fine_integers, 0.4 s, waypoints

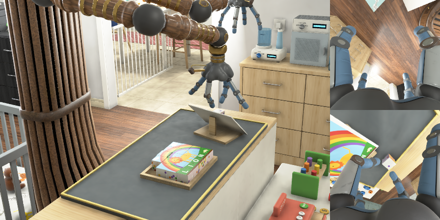R 650 95 102, -1 1 -100, 31 95 0, 47, tips 0 -33 179, 140 0 163, 0 33 179, -142 0 161. L 575 757 288, 0 0 -100, 0 -100 0, 195, tips 0 110 179, 110 0 179, 0 -110 179, -110 0 179. Base. Camera 1180 -1656 801, -38 85 -37, 92 39 -4
64977,9539,10175,-4942,-30901,-88,4654,0,-3292,17919,13996,5,16281,49,3322,17921,-14181,8,16129,57485,75673,28840,-31405,10,24,19540,0,10971,17885,10982,1,17879,0,-10981,17880,-10982,0,17879,0,0,0

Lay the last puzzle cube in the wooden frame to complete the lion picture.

65221,11493,8456,-5188,-31011,-40,4639,0,-3241,17925,14572,4,15705,48,3332,17918,-14546,7,15762,57437,75570,28923,-31409,7,47,19540,0,10971,17885,10982,1,17879,0,-10981,17880,-10984,0,17878,5,10,-2
